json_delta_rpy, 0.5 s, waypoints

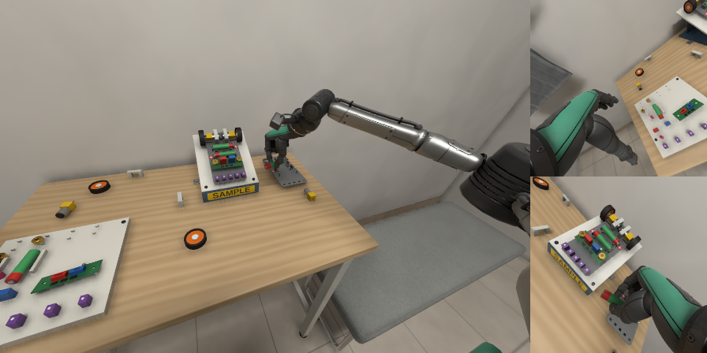R 617 -246 968, 1 1 -100, 96 30 1, 5, tips 16 33 124, 16 60 125, 6 45 63, -10 43 56, -22 42 51. L 445 396 1104, 0 0 -100, -100 0 0, 96, tips 15 12 123, 21 -106 124, 4 -106 125, -12 -107 122, -28 -104 102. Base. Head -20 26. Camera 165 -32 1266, 75 -31 -58, -34 -94 6

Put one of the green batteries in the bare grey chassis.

{"right": {"position": {"x": 84.4, "y": -81.2, "z": -37.7}, "rotation": {"roll": -0.5, "pitch": -0.4, "yaw": -16.3}, "grip": 0.00, "thumb": {"thumb_x": 2.0, "thumb_y": 17.1, "thumb_z": -5.4}, "index": {"index_x": 2.0, "index_y": -16.2, "index_z": -6.3}, "middle": {"middle_x": 0.0, "middle_y": 0.0, "middle_z": -0.1}, "ring": {"ring_x": -0.1, "ring_y": 0.3, "ring_z": -0.2}, "little": {"little_x": 0.4, "little_y": 0.0, "little_z": 0.0}}, "left": {"position": {"x": 0.4, "y": 0.6, "z": -0.2}}, "base": {"forward": -0.3, "left": 0.2, "turn_left": 0.0}}
